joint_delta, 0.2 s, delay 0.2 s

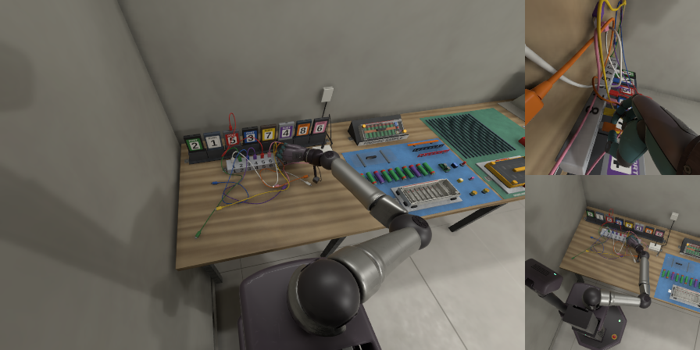R joints 72 108 84 84 -34 32 -148, 671 -90 57, 90 12 -42, -8 99 12, 4, tips 15 33 107, 18 59 109, 7 45 63, -10 43 55, -22 42 50. Torso joints 681. Base. Camera 14 137 760, 60 -12 -79, -19 -98 0

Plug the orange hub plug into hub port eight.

R495512507481508525491496t505524485i505477483m500500499r500500500l501499501 B500500500
